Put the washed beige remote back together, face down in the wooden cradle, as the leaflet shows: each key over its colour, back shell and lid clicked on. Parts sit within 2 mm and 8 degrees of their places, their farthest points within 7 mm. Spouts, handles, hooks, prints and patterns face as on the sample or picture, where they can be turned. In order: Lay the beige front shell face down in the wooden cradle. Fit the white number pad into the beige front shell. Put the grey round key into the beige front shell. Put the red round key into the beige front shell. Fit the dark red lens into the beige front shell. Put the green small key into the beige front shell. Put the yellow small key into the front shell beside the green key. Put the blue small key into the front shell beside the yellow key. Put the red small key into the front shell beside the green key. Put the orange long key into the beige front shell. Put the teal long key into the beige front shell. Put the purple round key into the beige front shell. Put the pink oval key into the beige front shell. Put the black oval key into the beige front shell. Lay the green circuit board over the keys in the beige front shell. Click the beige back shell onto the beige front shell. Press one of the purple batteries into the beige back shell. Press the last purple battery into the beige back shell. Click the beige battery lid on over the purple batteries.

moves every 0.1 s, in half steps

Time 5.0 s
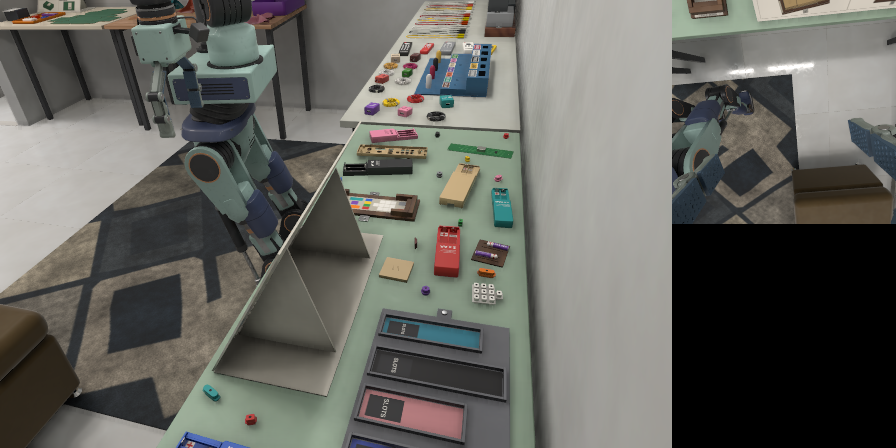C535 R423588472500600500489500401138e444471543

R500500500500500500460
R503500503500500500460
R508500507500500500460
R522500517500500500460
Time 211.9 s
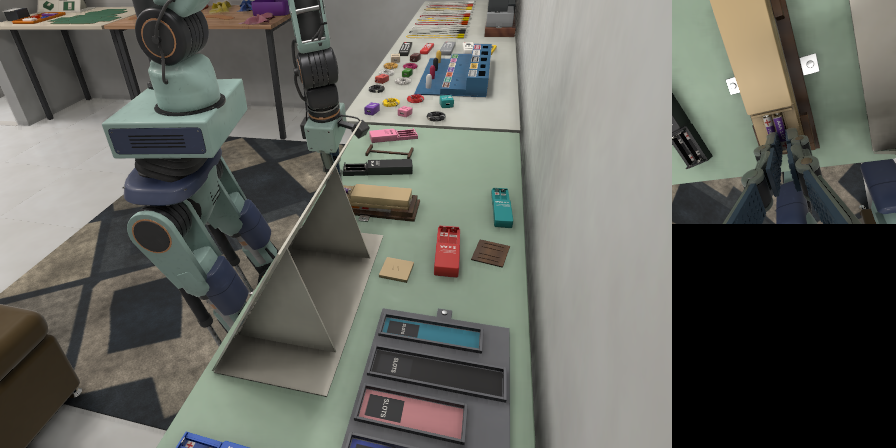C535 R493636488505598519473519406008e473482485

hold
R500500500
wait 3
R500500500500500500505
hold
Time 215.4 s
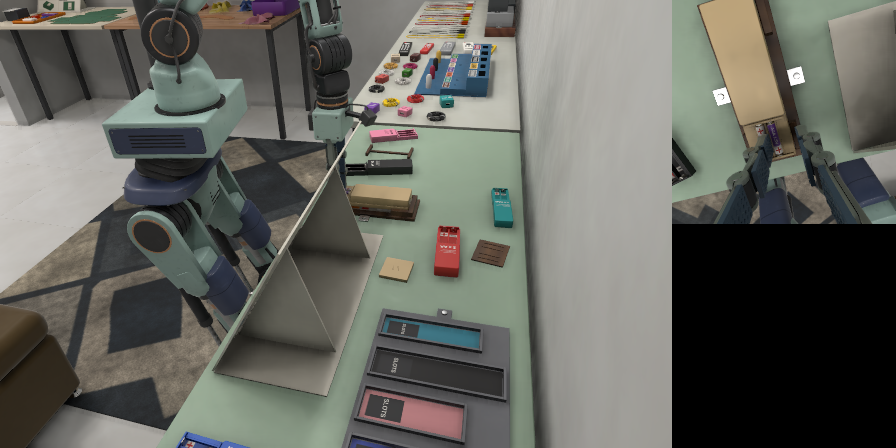C535 R495634485500600500472500404037e474481505

R503474500500502500539
R514476499500508500500
R531482495500516500500
R560488486503532500500
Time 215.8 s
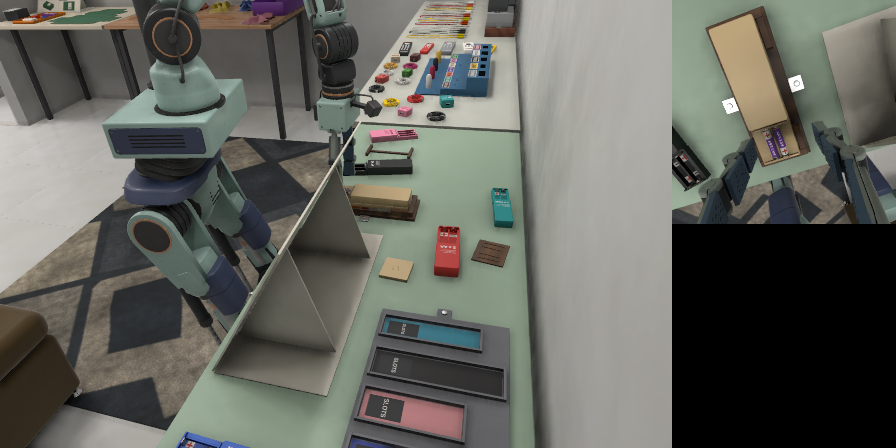C535 R500629484500600501463500407070e471480510

R585496479504546498500
R601502469504556498500
R605500456504562501500e558554513
R596500435506564500500e559558499
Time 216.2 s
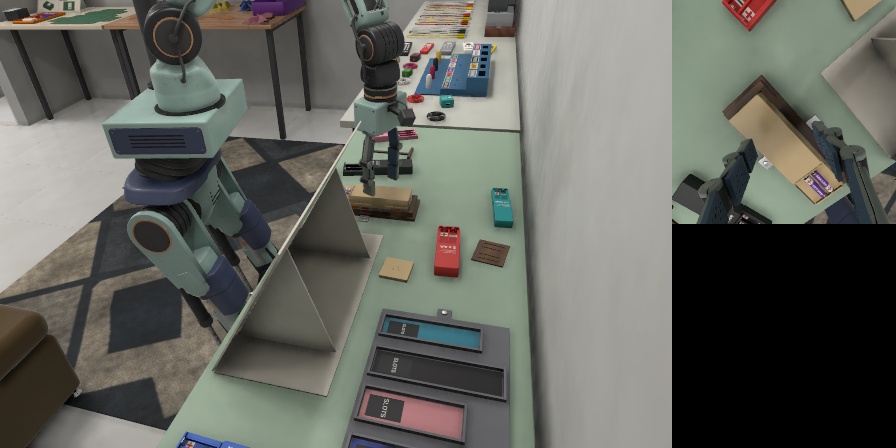C535 R522629476500600504427503431070e481489513

R584500416506566500500e556556475
R556500400506564500500e547548456
R532500387506566500500
R508502382504566501500
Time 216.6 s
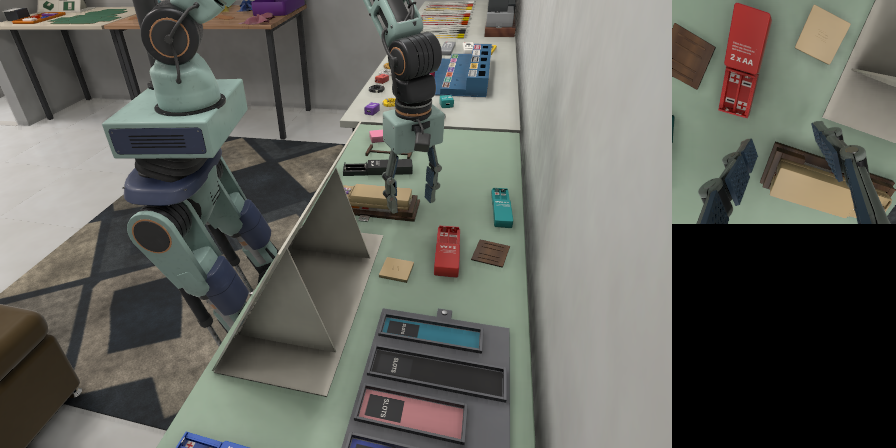C535 R532629454502600508403504475070e492500505

R490502377504566501500
R478502385506562502500
R469504390506560502500
R461514418504550501500e509526447
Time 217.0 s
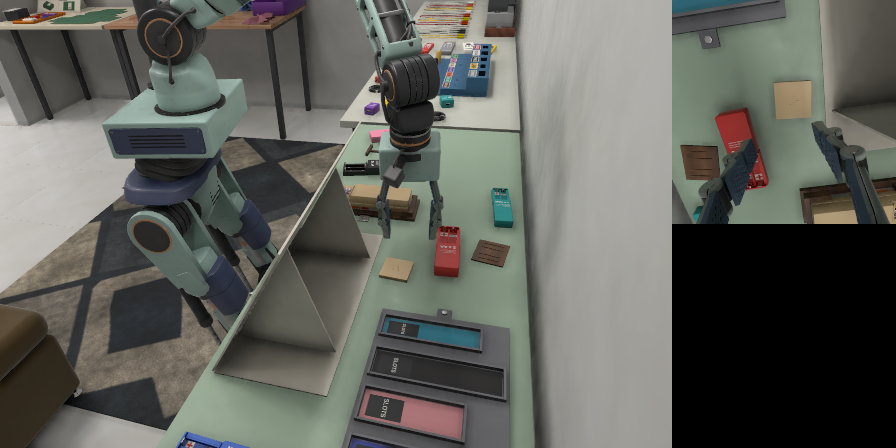C535 R527630429504599511402501521070e496508489

R455520445503540503500
R467524474502524501500
R484522488500510500500
R493520496
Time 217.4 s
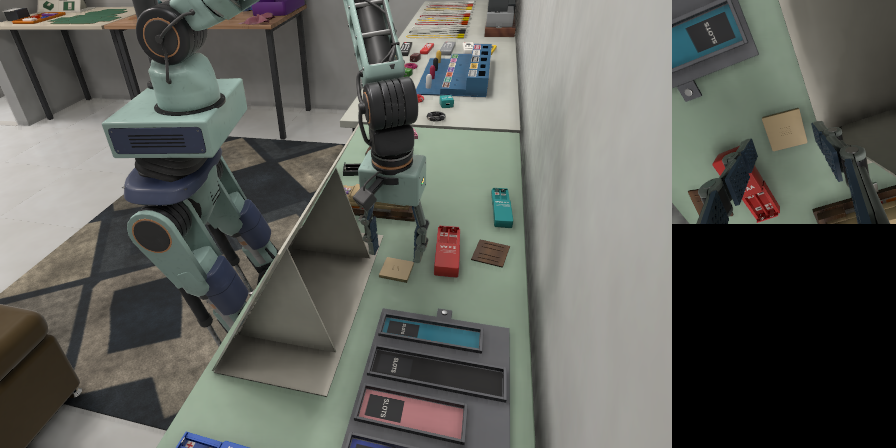C535 R521635424504599512407500536070e498511483

R500514500
hold
hold
hold
R499510502499500502493
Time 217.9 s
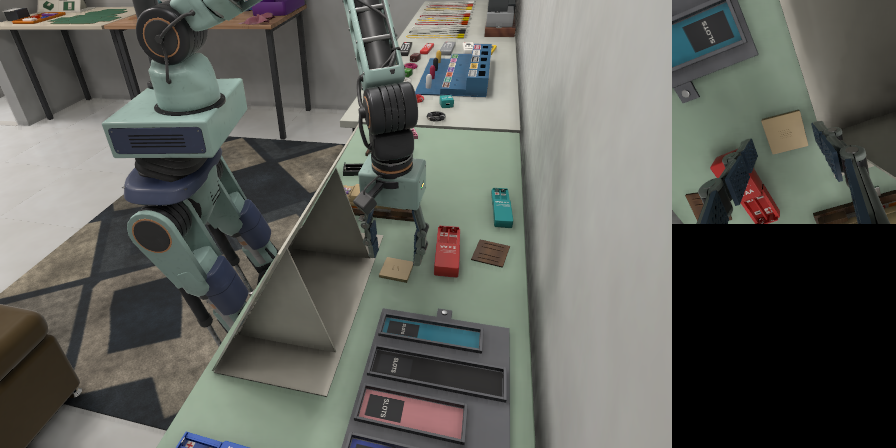C535 R521636424504599512407500536070e498512482

R500520503
R502526504
R500528503
R500526503
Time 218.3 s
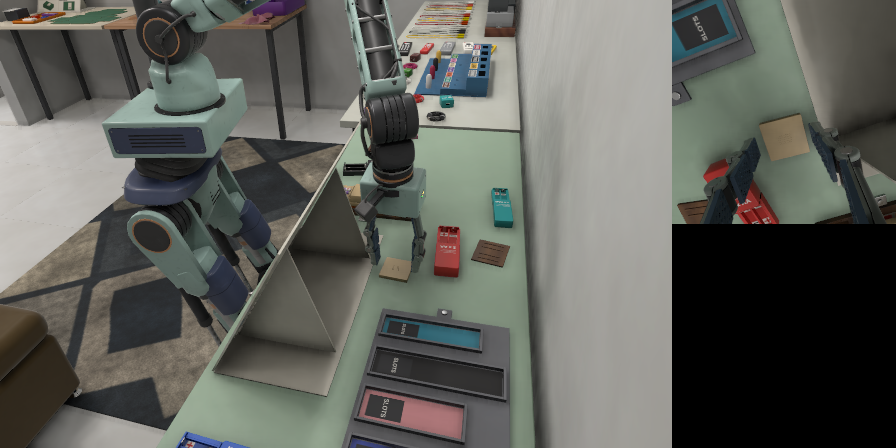C535 R521640424504599511407499536063e499515482

R500520503
R502514501
R500510500
R500506500
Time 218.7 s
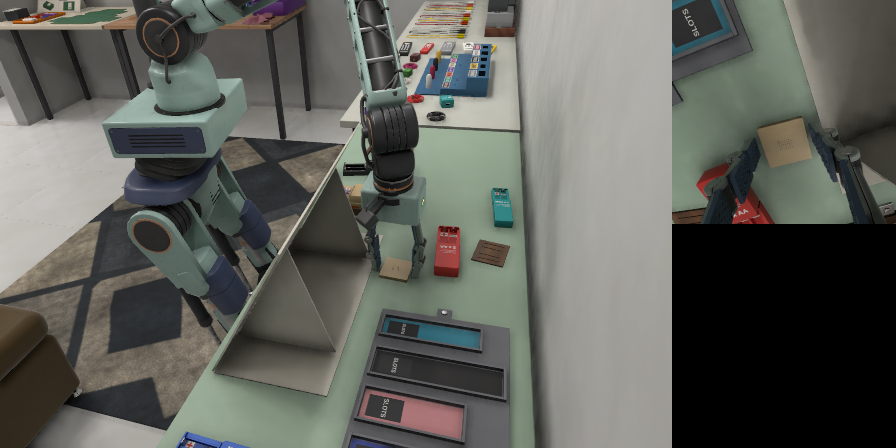C535 R521644425504599511407499536063e500517481

hold
hold
R500500500500500500479
hold
hold
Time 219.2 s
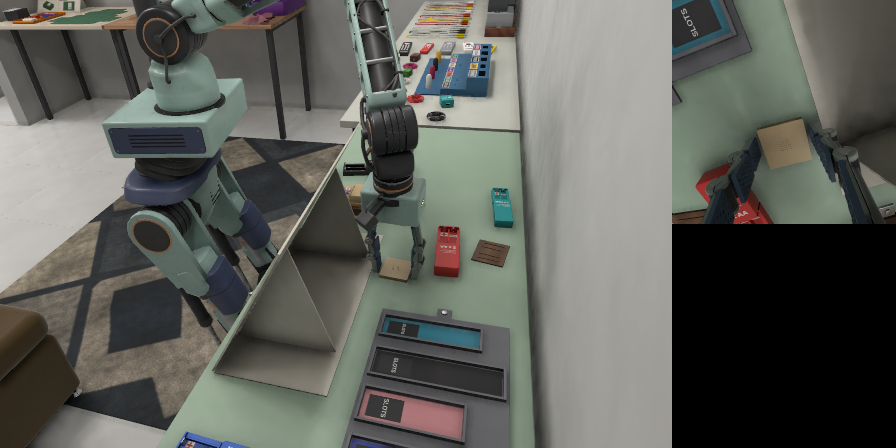C535 R521645425504599511407499536056e500518481

hold
hold
hold
hold
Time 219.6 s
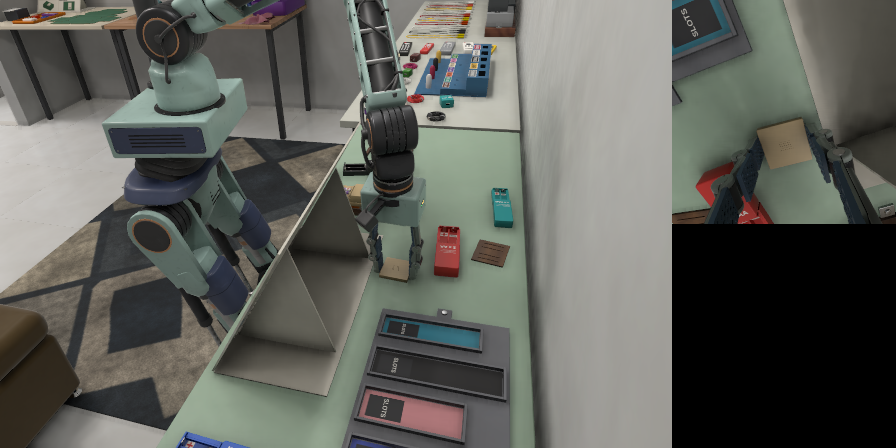C535 R521645425504599511407499536053e500518481

hold
R499484502
R499468502
R500450500
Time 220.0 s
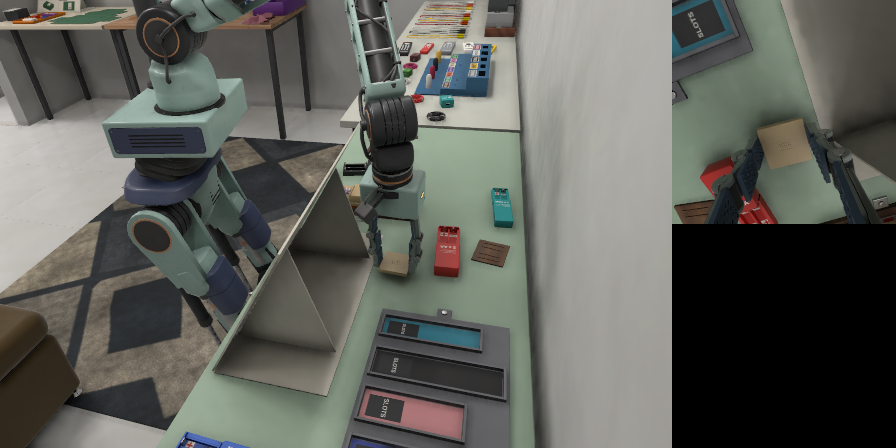C535 R521641425504599511407500536053e499515482

R503442503e489470519
R511444512500492500500e489472525
R517456526500480500500e492476527
R528476553502464501500
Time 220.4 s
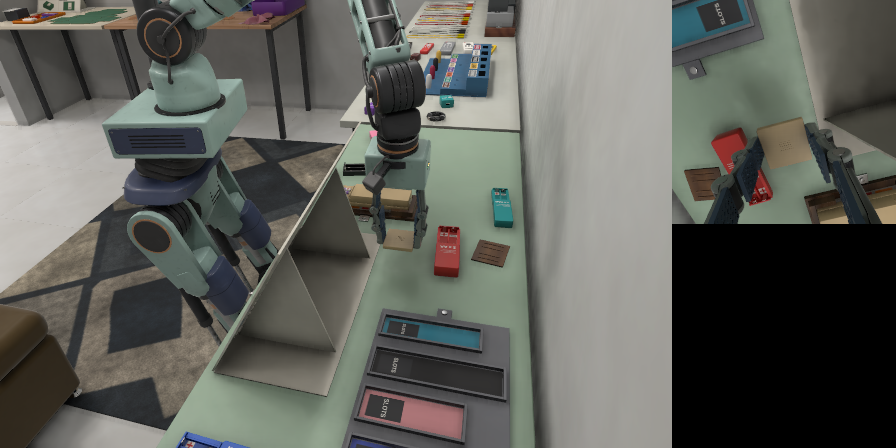C535 R524629429503599511403500526053e497508487

R533492577500450500500
R528500599500440500500
R516500615500432500500
R508500619500430500500e483474568
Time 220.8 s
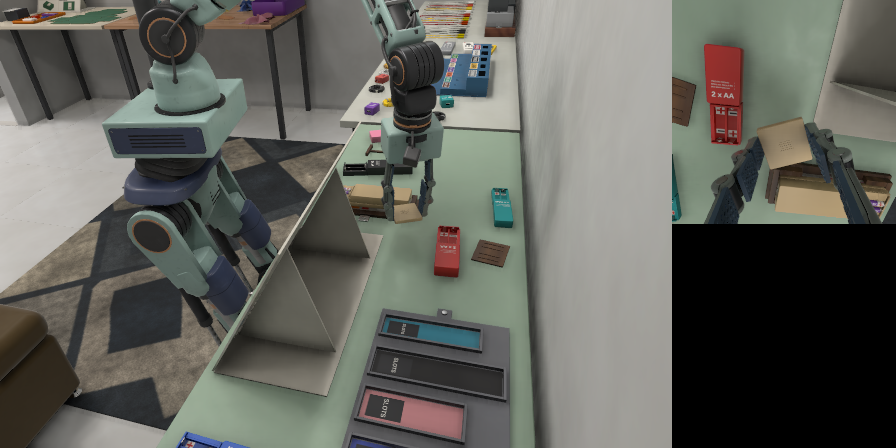C535 R529629451497599511402500479053e495503498

R498500615502430501500
R472500611502430501500
R446500599500432500500
R422500583500432500500
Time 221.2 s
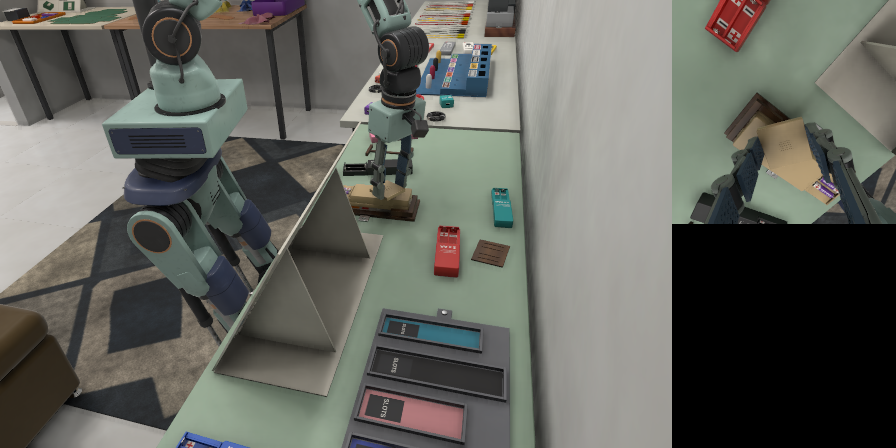C535 R521629475492599508426500432053e488495511

R410500570502432501500
R406500559503436503500
R415502548502444501500e458466514
R438506534502458501500e474478512
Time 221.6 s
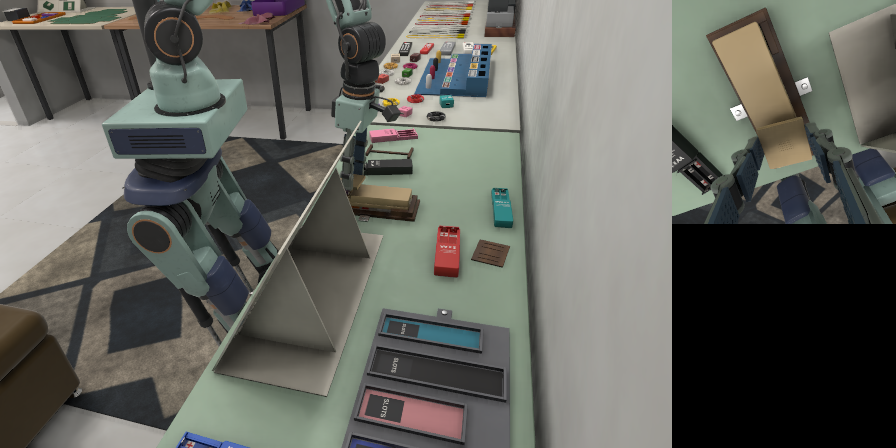C535 R502629487490599504464500407053e477485514

R463508521500474503500e489492506
R484510510500488503500
R495510503
R500508500
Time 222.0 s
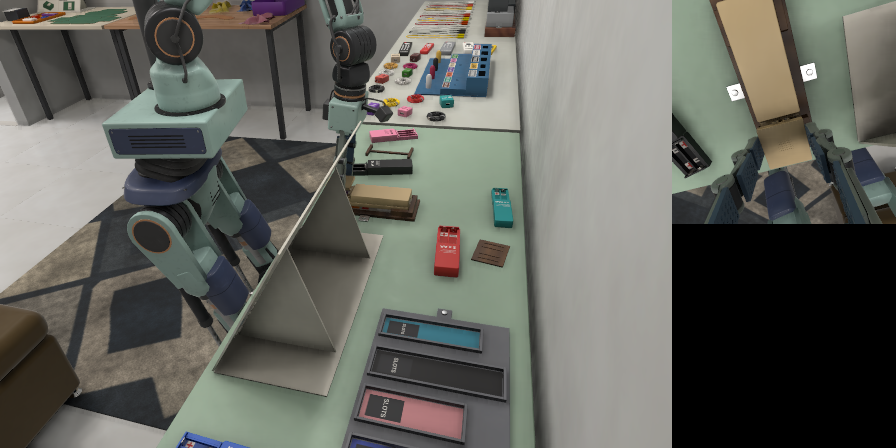C535 R498631489488599503472500404053e476484515

hold
R502502501
hold
hold
hold
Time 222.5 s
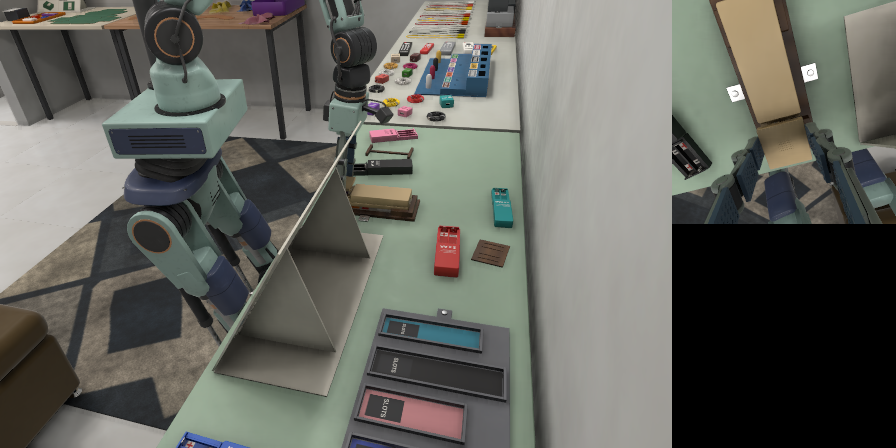C535 R499632489488599503472500404053e477485515

R498508499
R498514499500500497500
R498516499
R498512499
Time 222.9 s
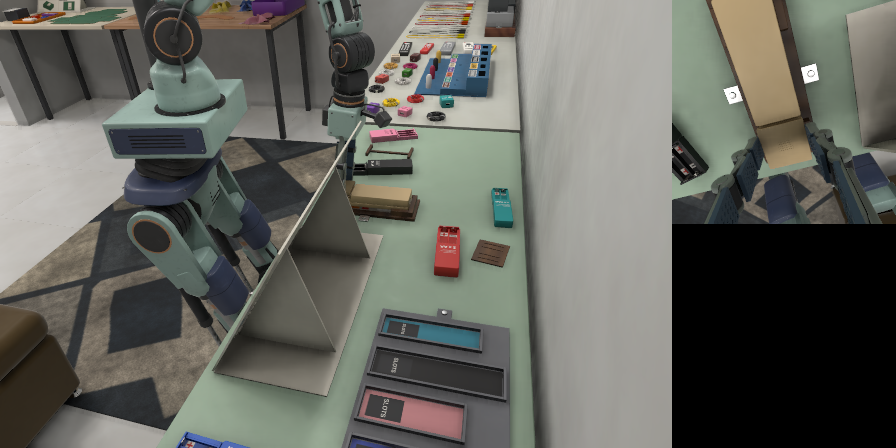C535 R498635488489599503472500404053e478486514

R500508500
R502508501
R500506500
R500504500
hold
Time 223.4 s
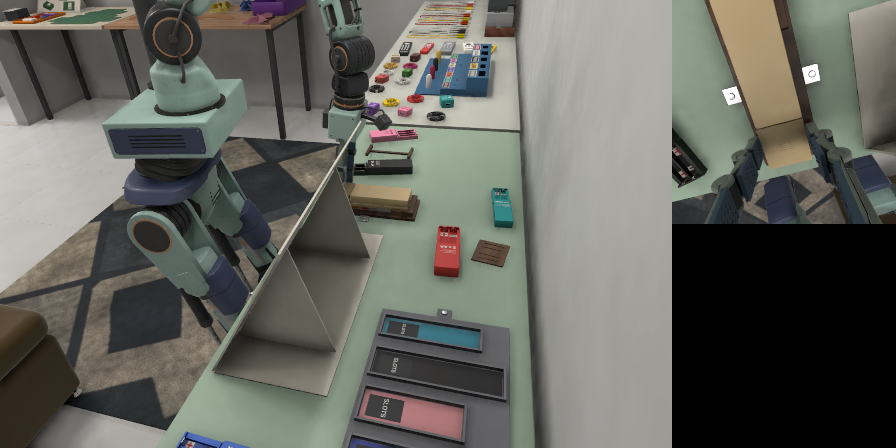C535 R498636489489599503472500404053e479487513

hold
R500510500
R500514500
R500518500
R500522500
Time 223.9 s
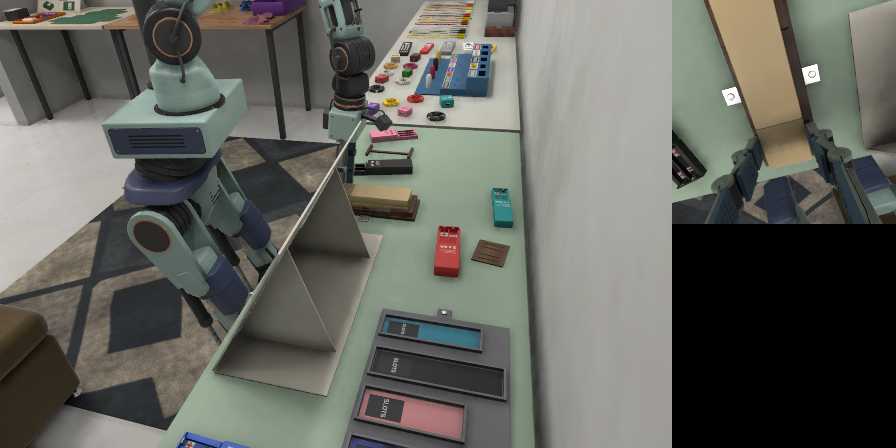C535 R498636488489599503472500404053e480487513

R500526500
R500530500
hold
R500532500
hold
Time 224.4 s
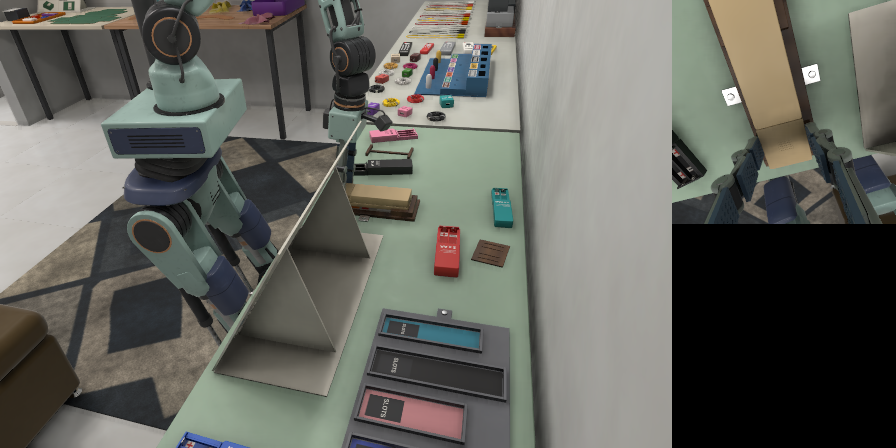C535 R498636488489599503472500404053e480488514

hold
R500522500
R500512500
R500506500
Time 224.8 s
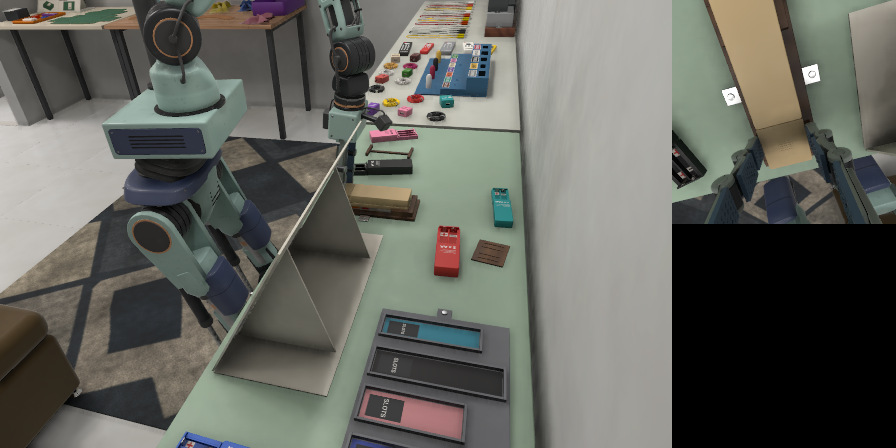C535 R498636488489599503472500404053e479487513

R501500498500500500500
R501498498
hold
hold
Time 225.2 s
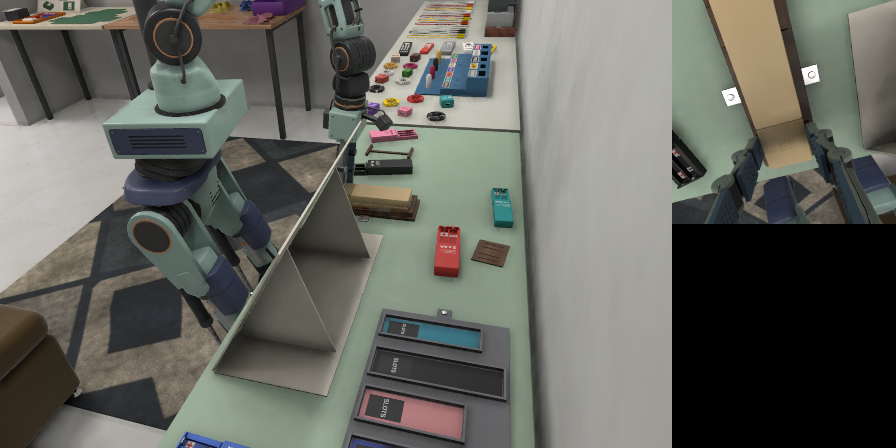C535 R498636488489599503472500404053e479487513

R500500500500500500510
R500500500500500500507
hold
hold
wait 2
